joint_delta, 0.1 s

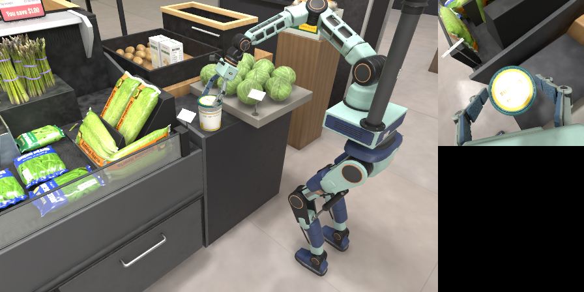R joints 13 62 69 94 118 -37 1, 545 400 945, 19 50 -85, 93 -36 -1, 117. Torso joints 353. Camera -410 1216 1584, 60 -55 -58, -67 -74 0

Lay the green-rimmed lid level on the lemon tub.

R495506489502490512507489
